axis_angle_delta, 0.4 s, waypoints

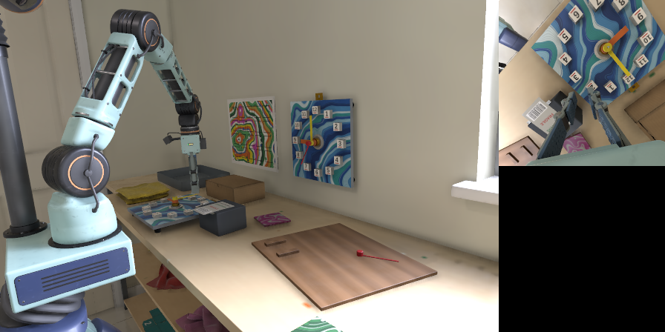R 425 276 125, 0 0 -100, 46 89 0, 27. Base. Camera -68 -820 404, 54 82 -18, 83 -56 -7

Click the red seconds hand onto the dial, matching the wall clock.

position: 3.6 -11.6 0.0; rotation: -0.02 0.00 -1.00 8.1
base: 0.0 0.0 0.0
